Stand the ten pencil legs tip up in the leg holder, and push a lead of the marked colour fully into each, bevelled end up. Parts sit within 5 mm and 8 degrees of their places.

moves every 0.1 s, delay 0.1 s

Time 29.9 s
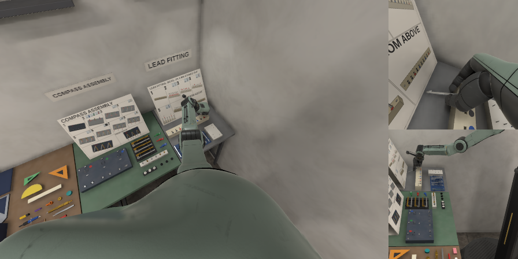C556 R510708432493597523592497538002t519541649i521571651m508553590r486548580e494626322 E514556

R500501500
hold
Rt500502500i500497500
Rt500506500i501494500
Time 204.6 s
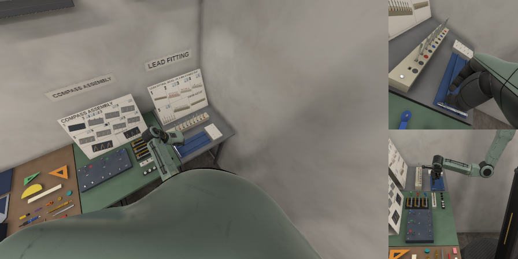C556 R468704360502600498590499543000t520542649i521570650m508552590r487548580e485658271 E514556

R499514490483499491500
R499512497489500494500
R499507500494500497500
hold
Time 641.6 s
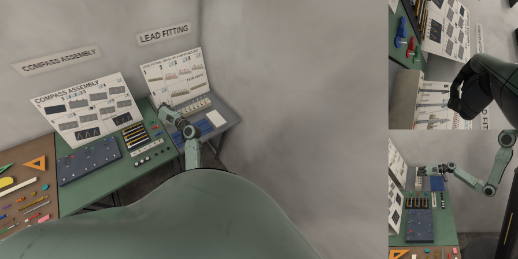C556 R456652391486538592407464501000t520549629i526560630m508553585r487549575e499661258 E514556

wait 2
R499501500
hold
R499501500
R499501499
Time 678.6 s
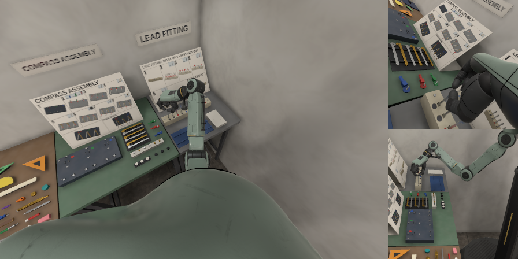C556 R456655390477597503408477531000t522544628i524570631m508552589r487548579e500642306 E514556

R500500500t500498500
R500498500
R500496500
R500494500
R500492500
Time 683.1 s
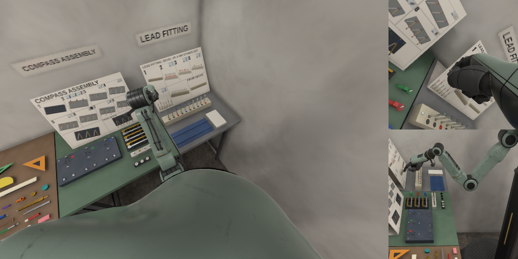C556 R443638387524593527459484590000t541596613i537632645m507548579r487545573e475648292 E514556

R501502499498503501500t500498501
R501503499496506503500t500499500r500500499
R500506499493510505500
R500509498490515506500
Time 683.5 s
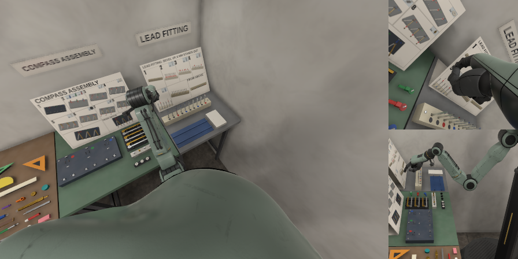C556 R443639387522595522465487593000t541593614i537632645m507549578r487545571e475647292 E514556

R500510498488518508500
R500510499487519509500
R501510500487519508500
R501509501487519508500
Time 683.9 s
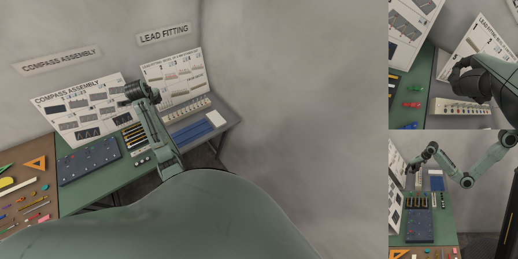C556 R443644385513599499492502600000t541593613i537632645m507549578r487545571e473643298 E514556

R501510503487519508500
R501511504488518508500
R502518505491513506500
R503527506494509504500
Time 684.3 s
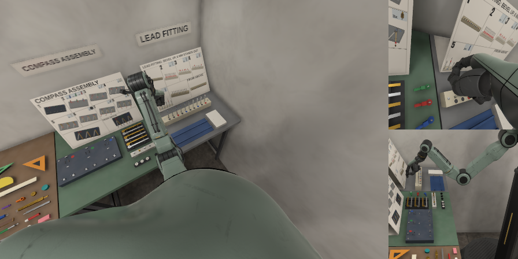C556 R443649385498598479518521596000t541593613i537632645m507549578r487545571e472638305 E514556

R503531506
R503531506500501501500
R503526505
R502519503
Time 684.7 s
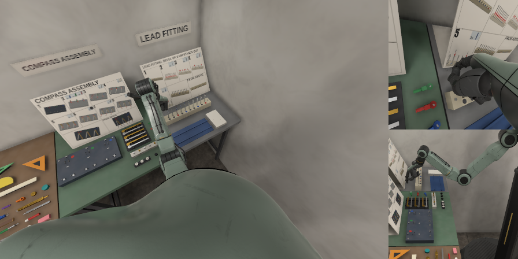C556 R444663388494596474523526594000t541593613i537632645m507549578r487545571e475639304 E514556

R501509502
hold
R500500500
R500500500500500500500
hold
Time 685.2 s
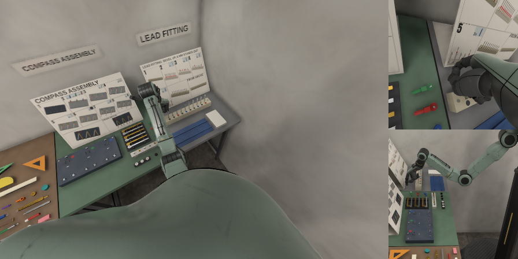C556 R444666389494597475523526594000t541593613i537632645m507549578r487545571e476641302 E514556

R500499500
R499493501
R499486502500501500500
R499481503501505499500
R498480505503510497500
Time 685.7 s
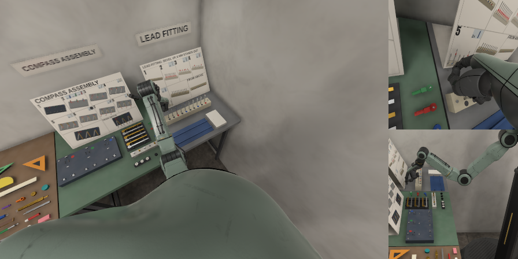C556 R444663389494597475523526594000t541593613i537632645m507549578r487545571e475640304 E514556

R498484506505515496500
R498489507506520495500
R498491508507523494500
R498492508507524494500
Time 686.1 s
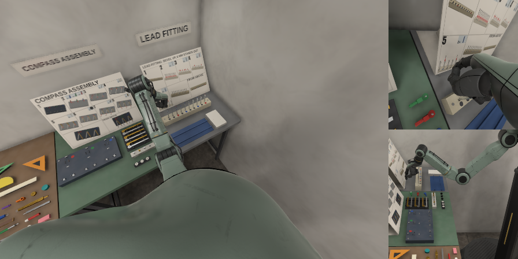C556 R443656392494598483545518587000t541593613i537632645m507549578r487545571e470636306 E514556

R497492508508524494500
R497492508508524493500
R497491508507523493500
R498492508506521494500
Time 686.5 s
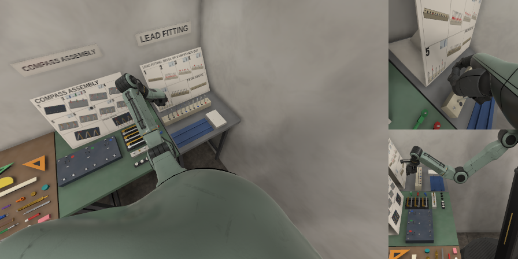C556 R443653396499600496575503566000t541593613i537632645m507549578r487545571e463631308 E514556

R499495506505516496500
R499497503503510497500
R499498501502505498500
hold
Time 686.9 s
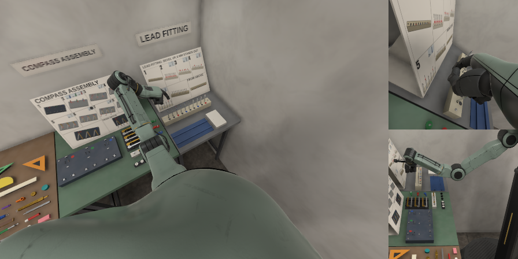C556 R442650399506600503589494545000t541593613i537632645m507549578r487545571e457624312 E514556

hold
hold
Rt500499502
Rt499484517i496499501m500500501
Rt493451534i489497502m500501505r500501503
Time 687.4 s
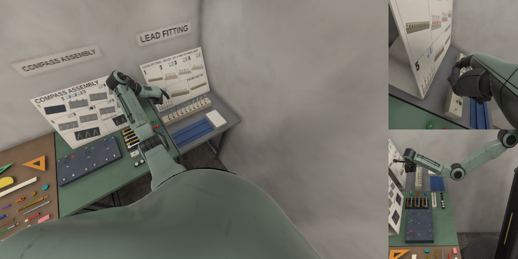C556 R442650399507600503590493544000t541592615i536632645m507549578r487545571e457624312 E514556

Rt485421533i489495503m501502509r500502505
Rt484424517i490494502r500501506
Rt485442500i493496501m500502506r500502505
Rt491469495m500502504r500502504
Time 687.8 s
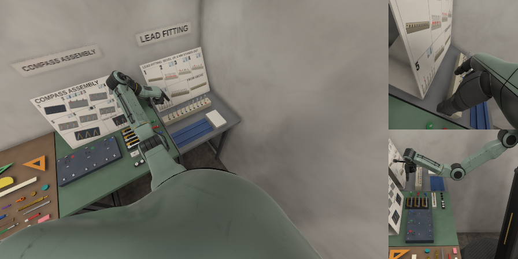C556 R442650399507600503589493544060t526508652i523626648m508551586r487547577e457624312 E514556

hold
hold
hold
Rt500508501i500491502
Rt500512502i500488502
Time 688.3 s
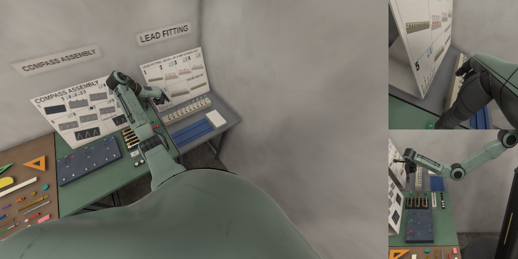C556 R442650399507600503589493544083t519487647i520625648m508552590r487549580e457624312 E514556

Rt500513501i500487501
Rt500511500i500489500
Rt500510500i500490500
Rt500509499i500490496
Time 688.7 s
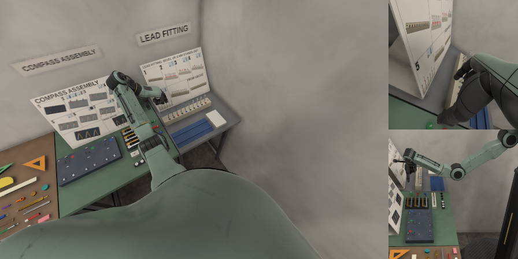C556 R442650399507600503589493544059t520502649i520609650m508552590r487549580e457624312 E514556

Rt500509495i500490490
Rt501510487i501491485
Rt502510483i502492485
Rt502508486i502492491
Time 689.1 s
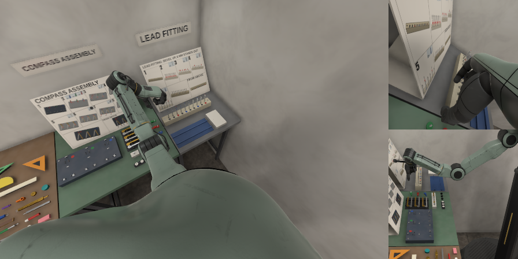C556 R442650399507600503589493544038t520516643i520594639m508552590r487549580e457624312 E514556

Rt501508492i502491496
Rt500509497i501490499
Rt500509499i501489500
Ri501493500
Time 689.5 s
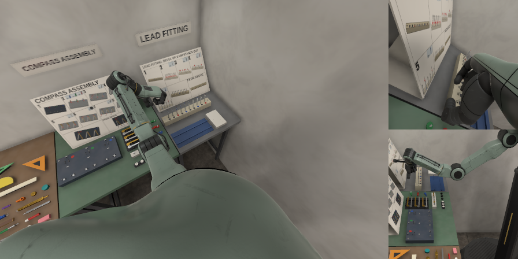C556 R442650399507600503589493544021t522527629i523582630m508552590r487549580e457624312 E514556

Rt500505500i500495500
Rt500506500i500496500
Rt500499499i500498499
Rt501505497i502490496m500500497r500500498
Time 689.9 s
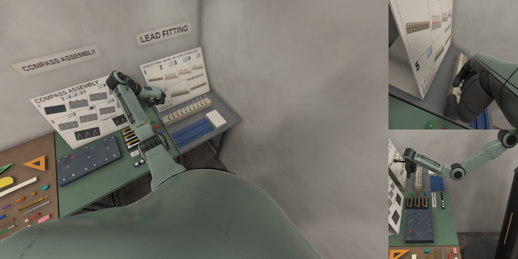C556 R442650399507600503589493544008t522536629i524574631m508552590r487549580e457624312 E514556

Rt500499500i500499500m499500500r500500501
Rt500502501m500500501r500500501
Rt500502501r500500501
Rt501506498i501495498m500500499r500500498
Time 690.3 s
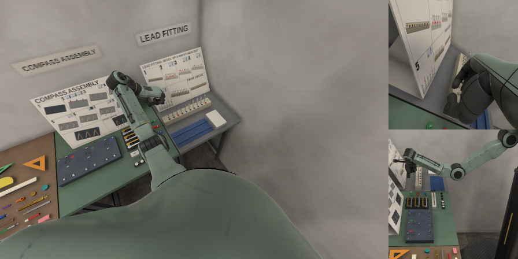C556 R442650399507600503589493544005t522537628i524571630m508552589r487549580e457624312 E514556

Rt500501500i500501500m500501500r500500499
Rt499500501m500500501r500500501
Rm500500501r500500501
hold
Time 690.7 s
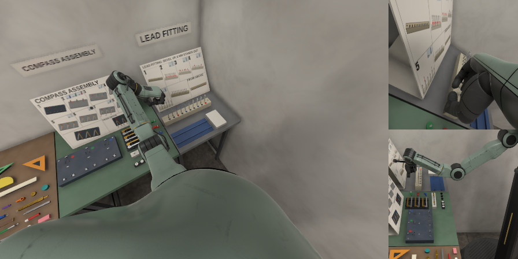C556 R442650399507600503589493544003t523540628i524571630m508553589r487549579e457624312 E514556

hold
R501507503
R501516505
R502530509
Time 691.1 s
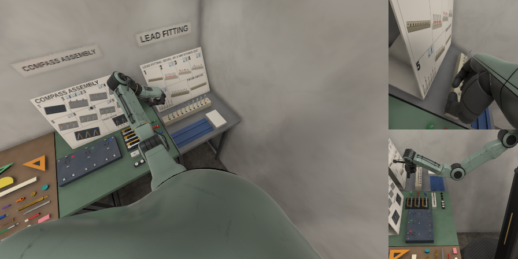C556 R442652400507600503590493544003t522540629i524572630m508552590r487549580e457624312 E514556

R503540512500500501500
R503542512
R501539510
R500529507
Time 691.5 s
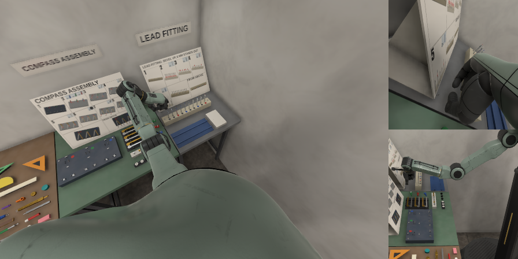C556 R443669405506600503590493544003t522540629i524572630m508552590r487549580e458624313 E514556

R500518504
R500509502
hold
hold
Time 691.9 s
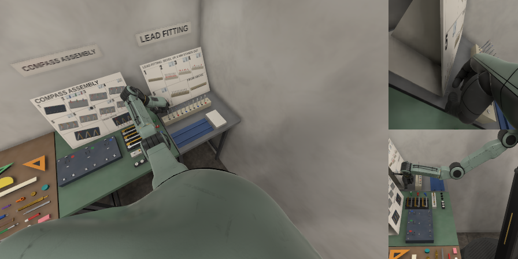C556 R443676406506600503590493544003t522540629i524572630m508552590r487549580e459623314 E514556

hold
R499504500
R499507501499500501500
R499508502
R499507502
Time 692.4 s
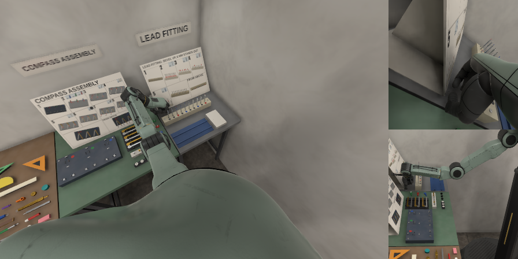C556 R443678407505600503590494544003t522540629i524572630m508552590r487549580e459623314 E514556

R499506501
R500503500
R500502500
R500503500t501500500
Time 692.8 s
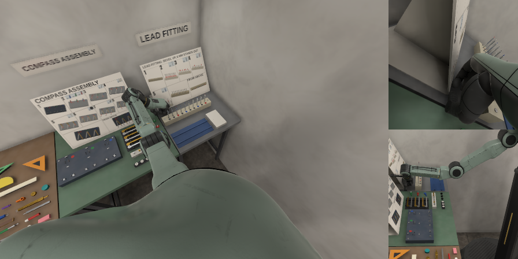C556 R442680407505600502590495544003t522540629i524572630m508552590r487549580e458622315 E514556

R500504500
hold
Ri500500501
hold
Rt501499502
hold
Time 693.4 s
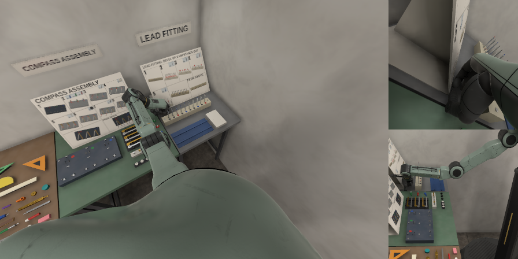C556 R442681407505600503590495544003t522540628i524572630m508552590r487549580e458622315 E514556

R500504500t501501501i500499500
Rt501504500i500495500
hold
Ri501495500
Rt500503501i500496501
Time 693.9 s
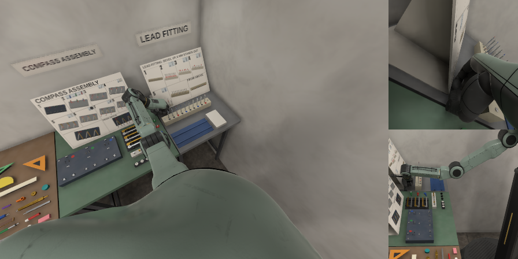C556 R442681407505600503590495544000t522543628i525568630m508552590r487549580e458622315 E514556

R501504500i500496501
Rt500503501i500496501
Rt500504500
Rt500504500
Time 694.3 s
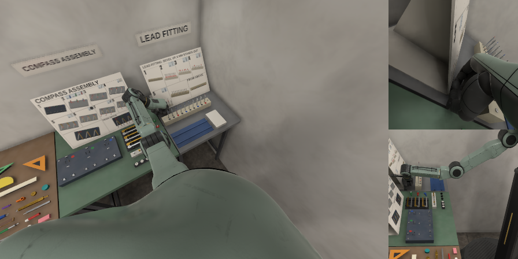C556 R442681408505600503590495544000t522546629i525564630m508552590r487549580e458622315 E514556

Rt501500500i500499500
Rt501502498i501496498m500500498r500500498
Rt501505497i501494497m500499496r500500496
Rt501506497i501493497
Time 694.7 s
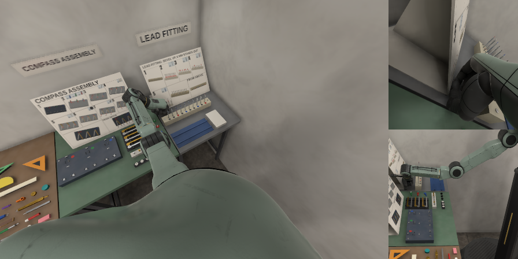C556 R442681407505600503590495544000t522547628i525563630m508552588r487549578e458622315 E514556

Rm500500496r500500496
Rt501507497m500500496r500500497
Rt502509495i502491495m500500496r500500497
Rt502510495m500500496r500501497
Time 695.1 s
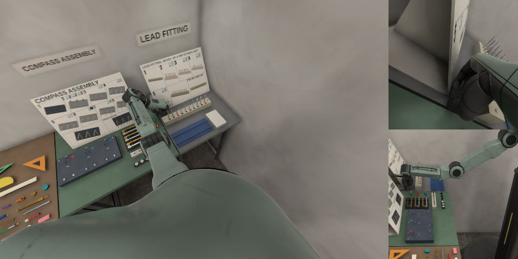C556 R442681408505600503590495544000t522547628i525563630m508552583r487549574e458622315 E514556

Rm500500496r500501497
Ri501490495m500500496r500501497
hold
Rm500501498r500501498
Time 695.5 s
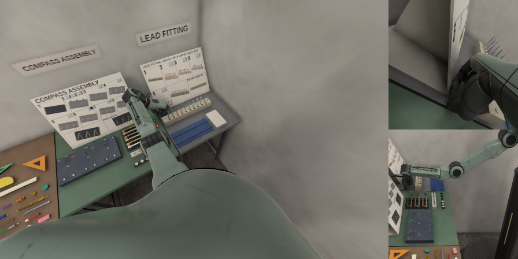C556 R442681407505600503590495544000t522548628i526563630m508552578r487550570e458622315 E514556

hold
Rt502511494i502489494m500502499r500502498
Rt503514492i503487492
Ri502486492
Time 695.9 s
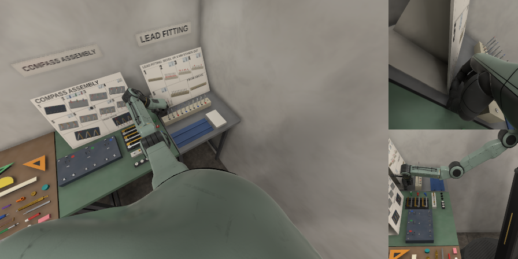C556 R442681407505600503590495544000t522548628i526563630m508554576r487552568e458622315 E514556

hold
hold
hold
hold
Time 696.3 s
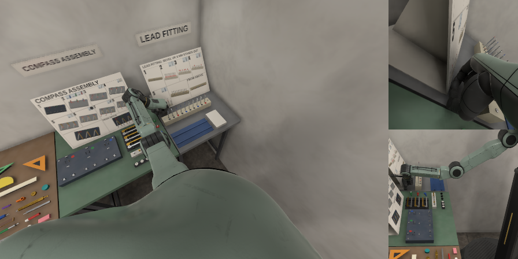C556 R442681407505600503590495544000t522548628i526562630m508554576r487552567e458622315 E514556

R500503500
hold
hold
R500502500
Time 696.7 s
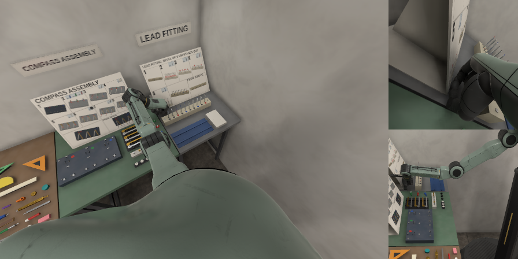C556 R442681407505600503590495544000t522548628i526562630m508554576r487552567e458622315 E514556

hold
hold
R499501499
hold
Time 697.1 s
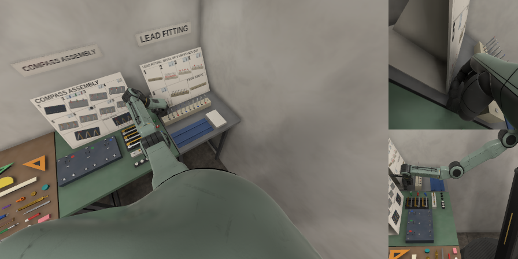C556 R442681407505600503590495544000t522548628i526562630m508554576r487552567e458622315 E514556

R500501500t502514493i502488492
R500500500
hold
R501500499
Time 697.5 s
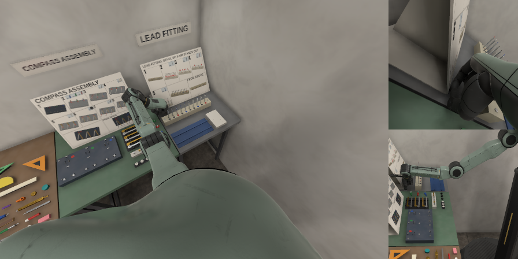C556 R442680407505600503590495544000t521549627i526561630m508554576r487552567e458622315 E514556

hold
R502498498
R502496496
R503495495t503513493i502488492
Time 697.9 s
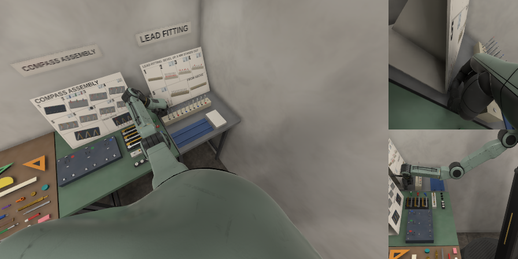C556 R443680406505600502590495544000t521549627i526561630m508554576r487552567e459623314 E514556

R503494495
R502496497
R501499499
hold
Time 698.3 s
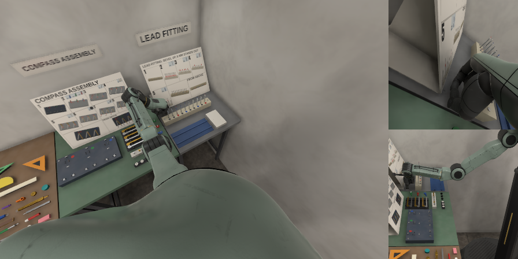C556 R444678405505600502590495544000t521549627i526561630m508554576r487552567e460625312 E514556

hold
hold
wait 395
R499494498t504516491i503485490r500499501
R496487495t505520488i504482487
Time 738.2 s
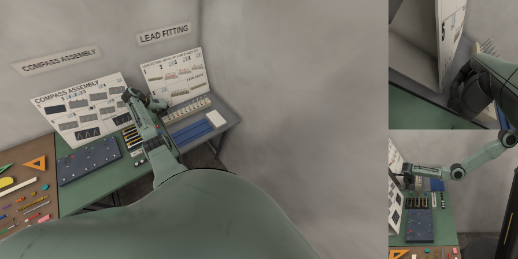C556 R444678405505600502590495544000t521549627i526561630m508554576r487552567e460625312 E514556

R490480489498498501500
R483476482496494502500i504482487
R477479475495491504500t505519488
R475485473493489505500
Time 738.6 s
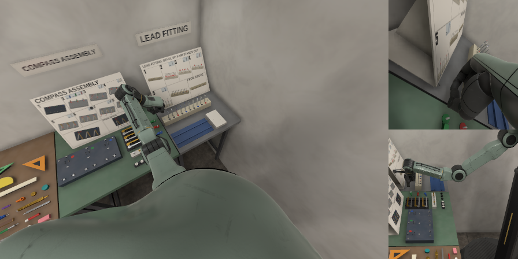C556 R438669398502600499587498549000t521550627i526561630m508554576r487551568e459627310 E514556

R481491478494491504500
R487494487496494503500
R494498494m500500501
hold
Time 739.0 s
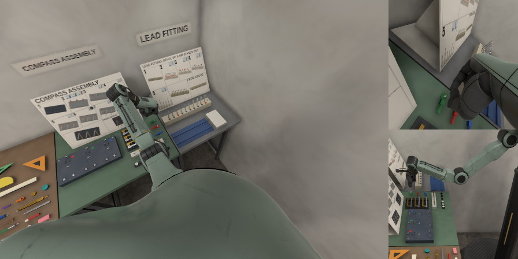C556 R430665390498600493580506559000t521550627i526561630m508554576r487551568e457630306 E514556

R500500500499500500500
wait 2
Rt503514493i503486492
Rt510518492i501493498m500498503
Rt531532490i497527514m499499531r500493511
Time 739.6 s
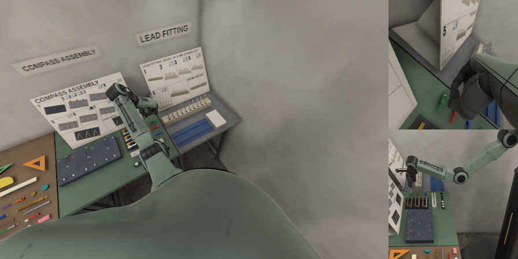C556 R430665390498600492580507559000t521549628i525561630m508554577r487551568e457630306 E514556

Rt545545483i498573510m497536568r498507552
Rt541551473i507595487m495603557r494560574
Rt520542471i509570477m499622512r491626532
Rt502533473i510531481m501581480r494605498
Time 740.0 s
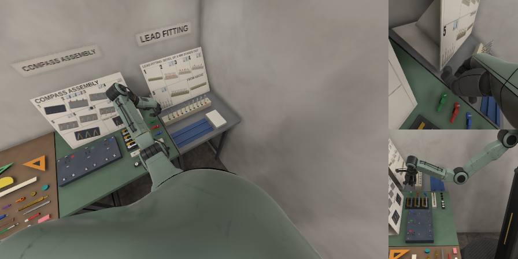C556 R430665390498600492580507559004t567592614i524635641m505595649r484561626e457630306 E514556

Rt499517484i505510490m502529482
Rt497505497i503503497m501505496r500512490
Rt498492510i503492508m500456521r501484511
Rt489483519i503475520m501393506r504420518
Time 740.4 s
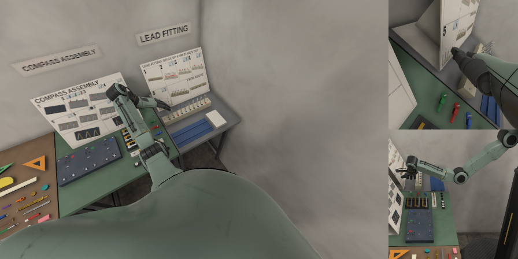C556 R430665390498600492580507559030t573623589i534667620m506676629r478667624e457630306 E514556

Rt479477520i502469521m501382452r508383478
Rt475481513m501428431r507409436
Rt483489504i500488506r504466434
Rt491497499
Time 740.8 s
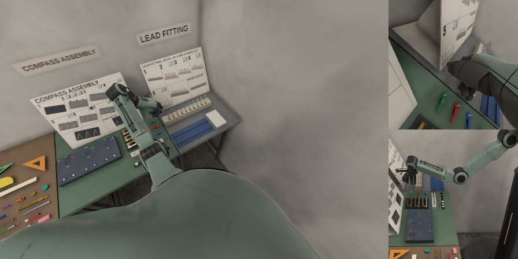C556 R430665390498600492580507559000t550600612i537637643m507548596r486548605e457630306 E514556

Rt498496501m500501493r500501490
Rm500502494
R500502500t500497501m500501496r500500499
R499506501t500499500
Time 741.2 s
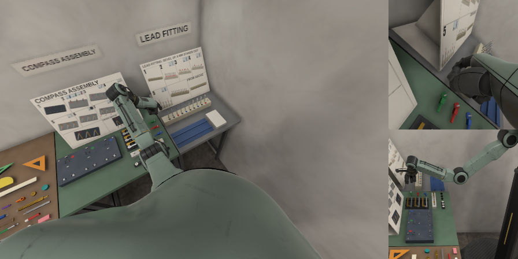C556 R430665390498600492580507559000t542594613i537632645m507548578r487545571e457630306 E514556

R498511503t499500500
R497513505
R498512504
R499509503
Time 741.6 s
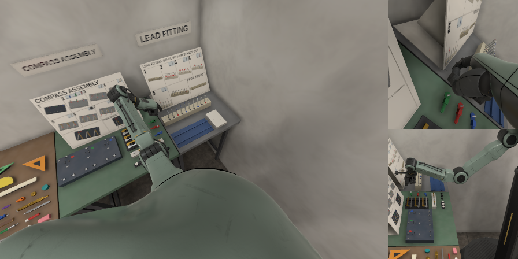C556 R429669391498600491580507559000t541593613i537632645m507548577r487545571e457629306 E514556

R499505502
hold
R500500500
hold
hold
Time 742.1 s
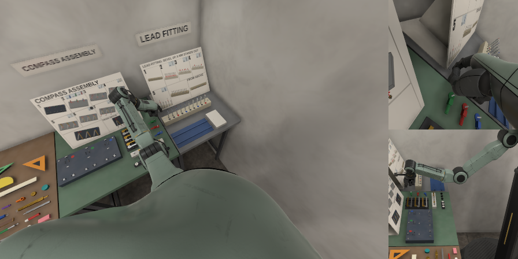C556 R429672392498600492580507559000t541593613i537632645m507548577r487545571e457629306 E514556

R499502501
R498505503
R498506504
R498505504
R499504503
